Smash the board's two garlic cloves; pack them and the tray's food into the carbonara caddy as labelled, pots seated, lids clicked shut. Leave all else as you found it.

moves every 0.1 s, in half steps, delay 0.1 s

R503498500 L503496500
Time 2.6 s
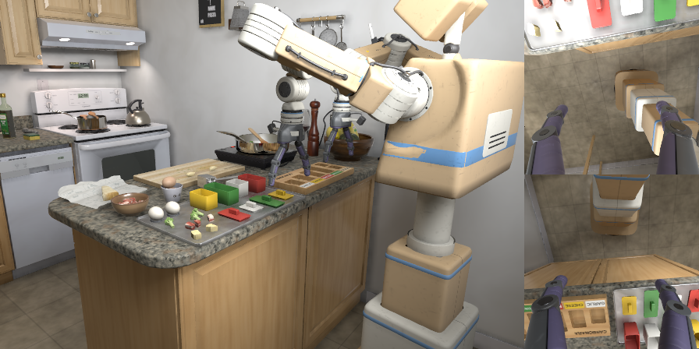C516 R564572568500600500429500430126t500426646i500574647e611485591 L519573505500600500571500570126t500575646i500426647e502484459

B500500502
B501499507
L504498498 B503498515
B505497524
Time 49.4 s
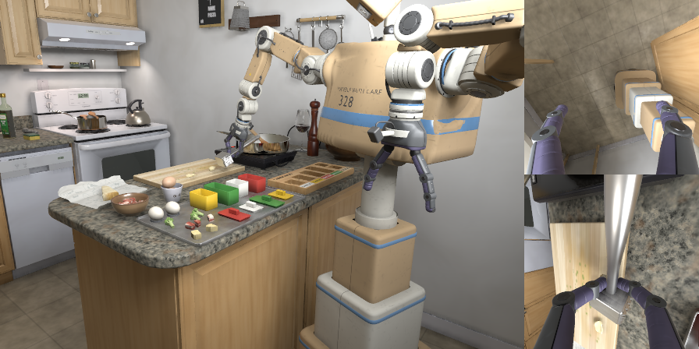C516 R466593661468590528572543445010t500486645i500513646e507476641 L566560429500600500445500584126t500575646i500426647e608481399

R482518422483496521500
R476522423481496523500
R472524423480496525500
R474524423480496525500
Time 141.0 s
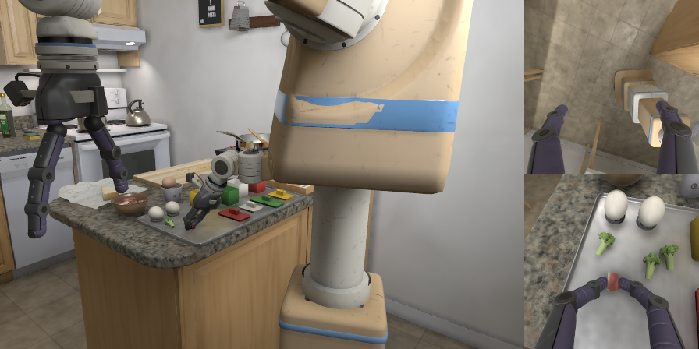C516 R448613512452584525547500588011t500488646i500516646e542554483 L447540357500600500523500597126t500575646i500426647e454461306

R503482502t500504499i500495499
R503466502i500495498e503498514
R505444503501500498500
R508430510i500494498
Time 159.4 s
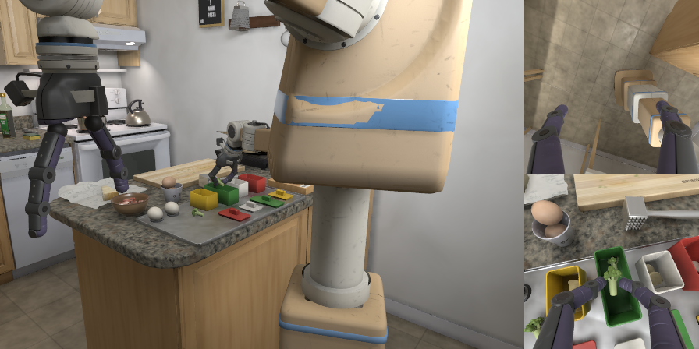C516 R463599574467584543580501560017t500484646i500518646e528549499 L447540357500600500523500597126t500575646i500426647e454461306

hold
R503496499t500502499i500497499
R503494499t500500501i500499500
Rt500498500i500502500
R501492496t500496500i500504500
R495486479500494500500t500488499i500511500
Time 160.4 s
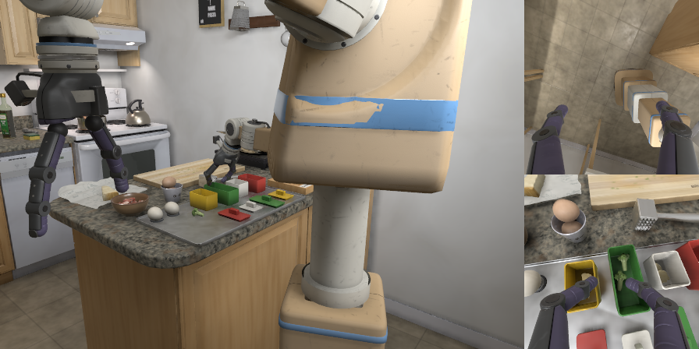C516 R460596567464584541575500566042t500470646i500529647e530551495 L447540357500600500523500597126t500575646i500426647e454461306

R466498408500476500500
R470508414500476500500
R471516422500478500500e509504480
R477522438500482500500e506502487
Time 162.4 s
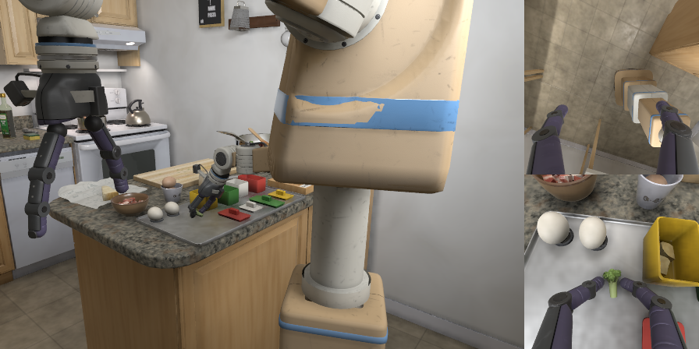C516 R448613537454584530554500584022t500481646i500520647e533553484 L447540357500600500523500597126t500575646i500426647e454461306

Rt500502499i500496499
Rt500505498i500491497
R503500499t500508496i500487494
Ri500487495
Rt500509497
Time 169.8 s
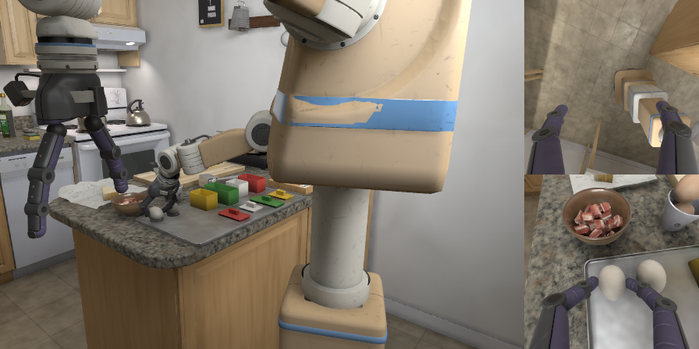C516 R418609528462582543576500566037t500473646i500527647e502539487 L447540357500600500523500597126t500575646i500426647e454461306

Rt500506498i500489497
Rt500512497i500486496
Rt500511497
Rt500511497i500486496
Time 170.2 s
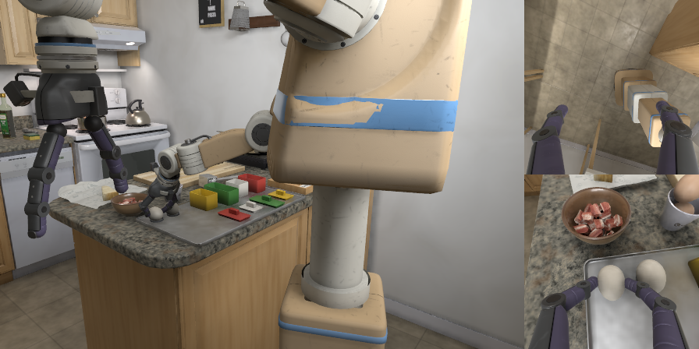C516 R418609528462582543576500566035t500474646i500525646e502539487 L447540357500600500523500597126t500575646i500426647e454461306

hold
R504488501
R506470499
R509448504
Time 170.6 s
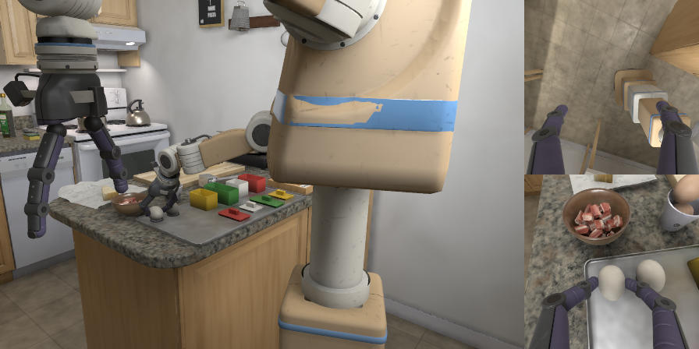C516 R418608528462582543576500566034t500474646i500525646e502539487 L447540357500600500523500597126t500575646i500426647e454461306

R515426510e519512518
R532424520500502500500e529516528
R555432533e543520537
R575454547500504500500e554524538
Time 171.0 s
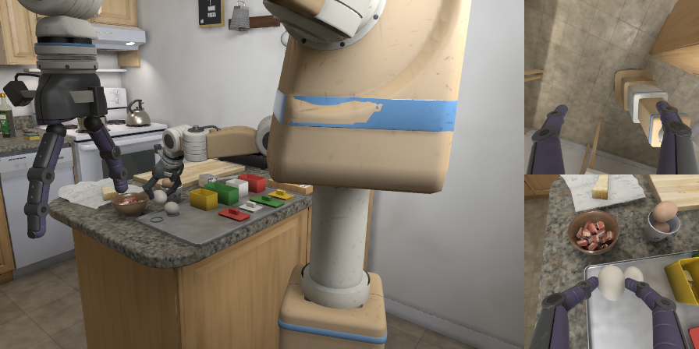C516 R424593531462582543576500565034t500474646i500525646e511544491 L447540357500600500523500597126t500575646i500426647e454461306

R587476557e564524534
R592494561501504498500
R593498562501504498500
R592498561500504500500
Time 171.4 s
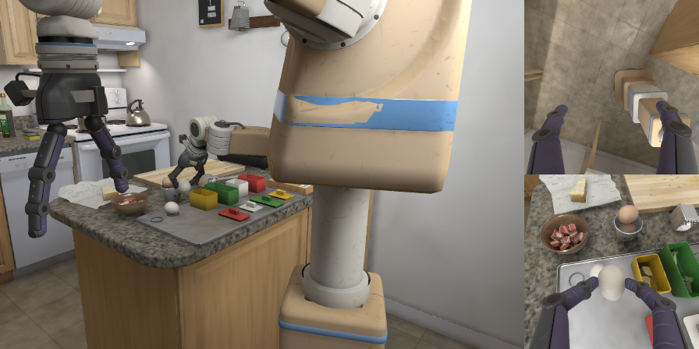C516 R442590543464582544577500563034t500474646i500525646e526549497 L447540357500600500523500597126t500575646i500426647e454461306

R594498560
R593498559500504500500
R591498558
R588498559
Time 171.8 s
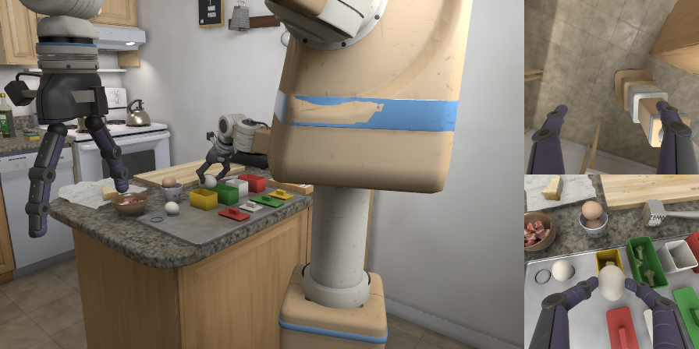C516 R461590556464582545579501562034t500474646i500525646e537553492 L447540357500600500523500597126t500575646i500426647e454461306

R593498562501504498500
R594498560
R594496560500504500500
R594496560502504501500e472498488
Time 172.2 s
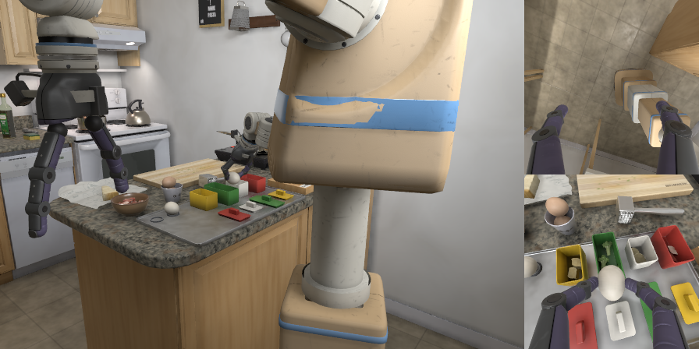C516 R480590568465582545580500561034t500474646i500525646e535553484 L447540357500600500523500597126t500575646i500426647e454461306

R594498560
R598498563501504498500
R596498562500506500500
R594498560
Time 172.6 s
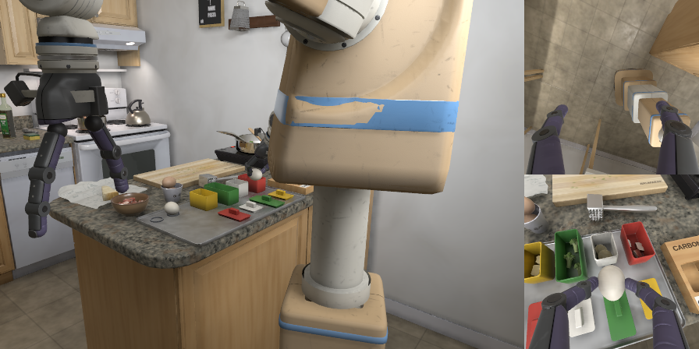C516 R497590579466582546581500559034t500474646i500525646e529552485 L447540357500600500523500597126t500575646i500426647e454461306

R596498559500504500500
R596496559
R596496559499504497500
R597496560501504498500
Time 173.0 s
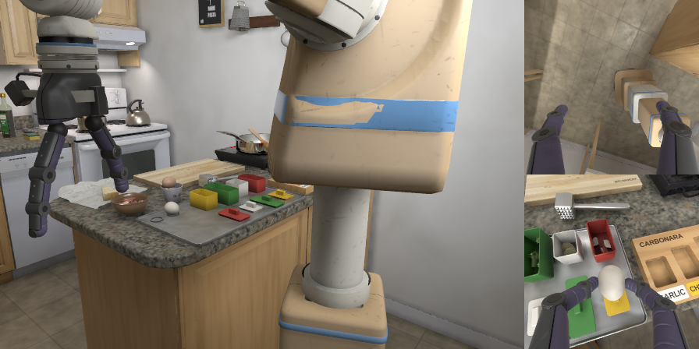C516 R518590593467582547582500557034t500474646i500525646e525548501 L447540357500600500523500597126t500575646i500426647e454461306

R597496557501504498500
R592494556500504500500
R594494558
R592496556500504500500
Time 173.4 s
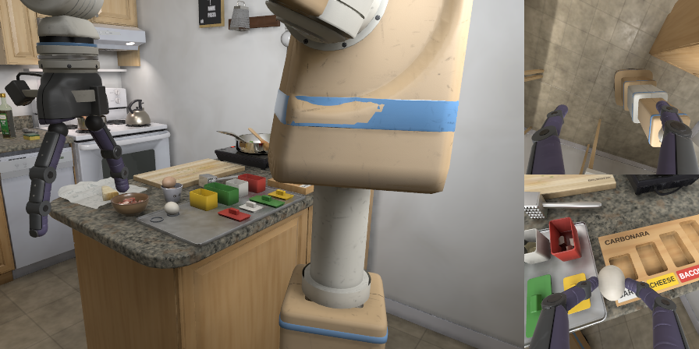C516 R537590606468582548583501555034t500474646i500525646e534543516 L447540357500600500523500597126t500575646i500426647e454461306

R590500553
R579502547501504498500
R564504537
R543502522
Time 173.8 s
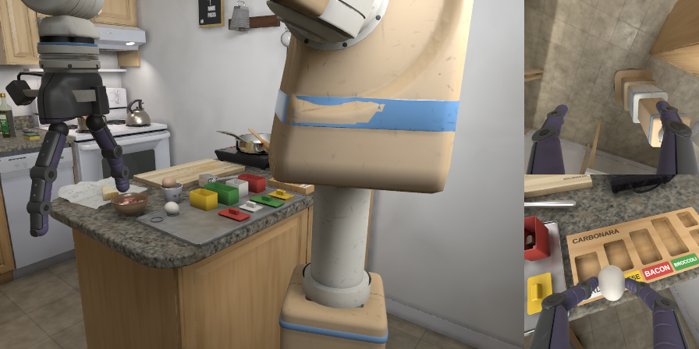C516 R553592616469582548584500554034t500474646i500525646e548537526 L447540357500600500523500597126t500575646i500426647e454461306

R520498509
hold
R499496497500502500500
hold
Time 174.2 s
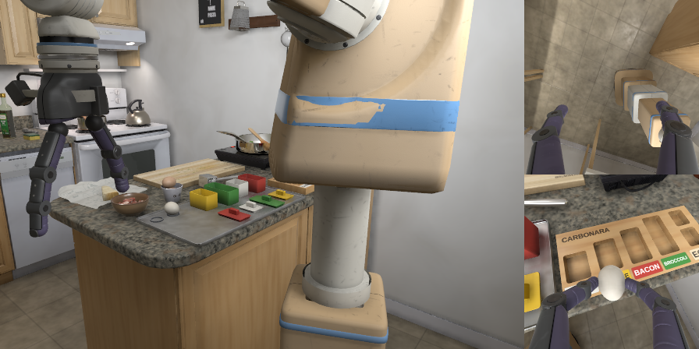C516 R556592618469582549585500553034t500474646i500525646e550536528 L447540357500600500523500597126t500575646i500426647e454461306

hold
R502498497
hold
B500495500
B501486500
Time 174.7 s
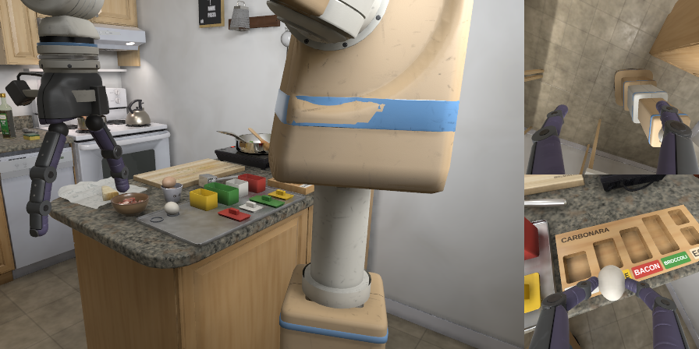C516 R556592618469582549585500553034t500474646i500525646e550536528 L447540357500600500523500597126t500575646i500426647e454461307

B501475500
B501466500
B501457500
B502449500
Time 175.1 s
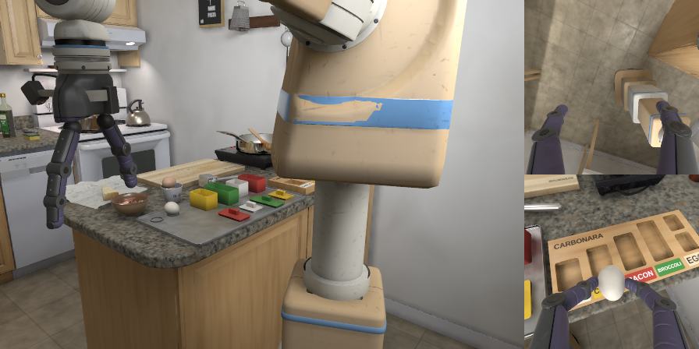C516 R558592628470582549585500553034t500474646i500525646e553536541 L449540368500600500523500597126t500575646i500426647e457461320

B502443500
B502440500
B502437500
B502439500
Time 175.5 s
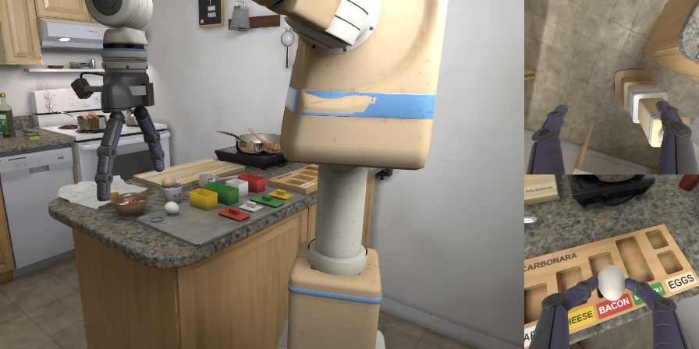C516 R562592652469582549585500553034t500474646i500525646e558536565 L454540391500600500523500597126t500575646i500426647e462461344

B502440500
B502444500
B502448500
B502456500
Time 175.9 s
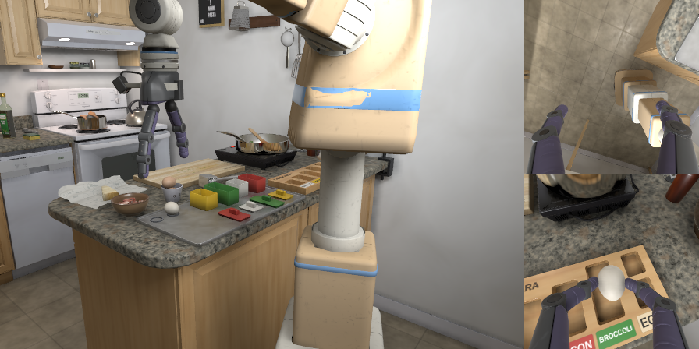C516 R567592674469582549585500553034t500474646i500525646e561536583 L458540413500600500523500597126t500575646i500426647e465461362

B501464500
B501474500
B500485500
hold
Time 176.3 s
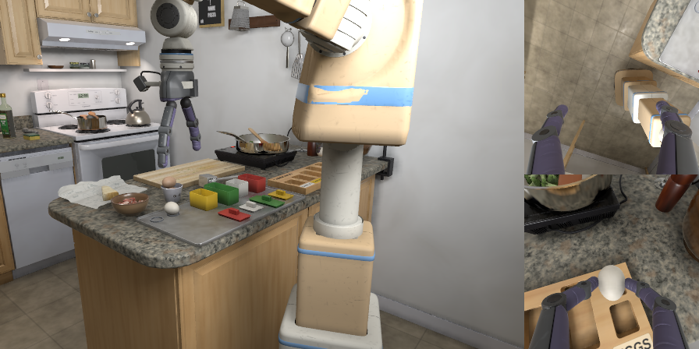C516 R570592690469582548585500553034t500474646i500525646e564536599 L461540429500600500522500597126t500575646i500426647e469461377

hold
hold
hold
hold
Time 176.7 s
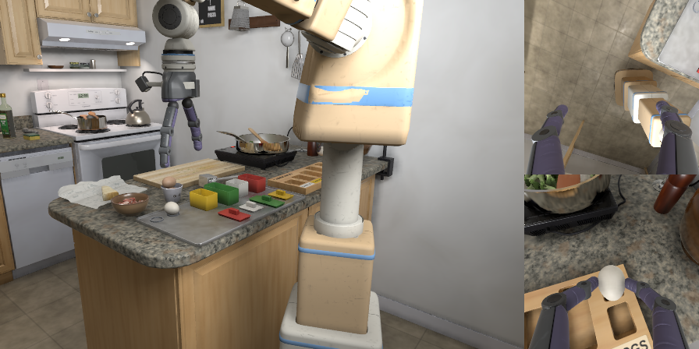C516 R570592689469582549585500553034t500474646i500525646e565536599 L461540428500600500523500597126t500575646i500426647e469461378

hold
hold
hold
hold
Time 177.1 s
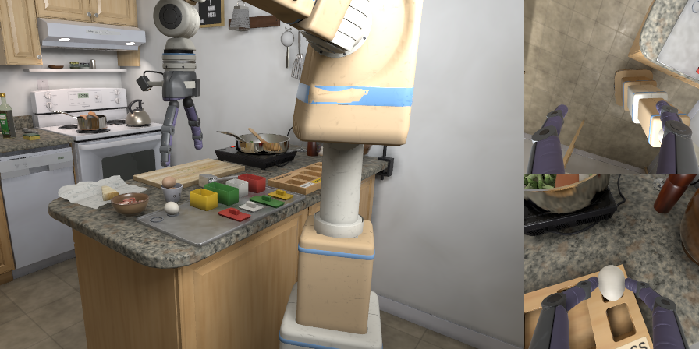C516 R570592690469582549585500553034t500474646i500525646e565536600 L462540429500600500523500597126t500575646i500426647e469461378

hold
R501520496
R502544494
R501550491
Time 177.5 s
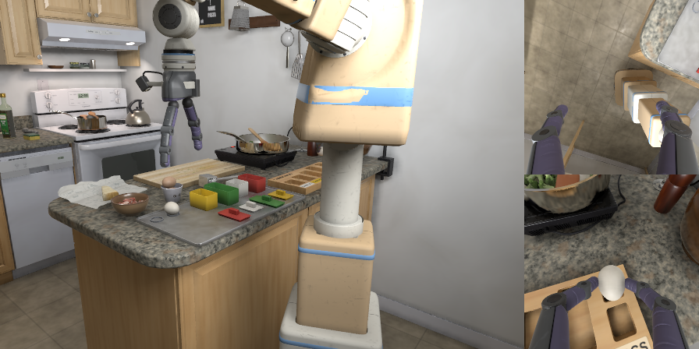C516 R570594690469582549585500553034t500474646i500525646e565536599 L461540429500600500523500597126t500575646i500426647e469461378

R503544492
R502538494
R502534497
R502520497
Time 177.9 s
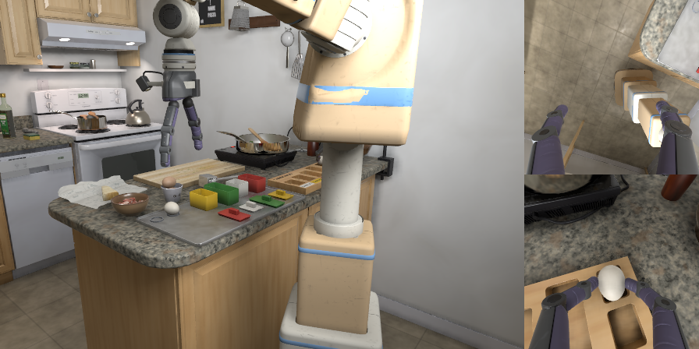C516 R570605689469582548585500553034t500474646i500525646e569535600 L461540429500600500523500597126t500575646i500426647e469461378

R502504497
hold
hold
hold
hold
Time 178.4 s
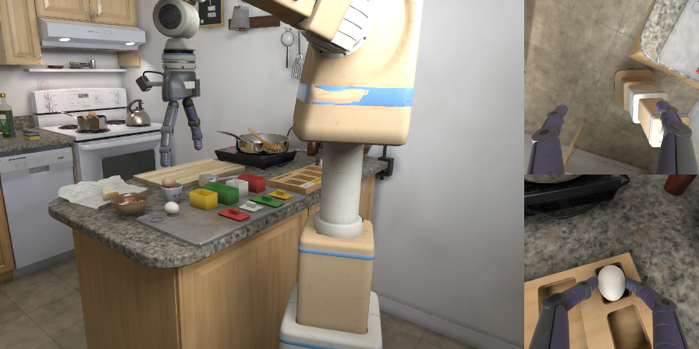C516 R570607689469582549585500553034t500474646i500525646e570535600 L461540429500600500523500597126t500575646i500426647e469461378

R501496496
hold
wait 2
Re507500497
Re521498498
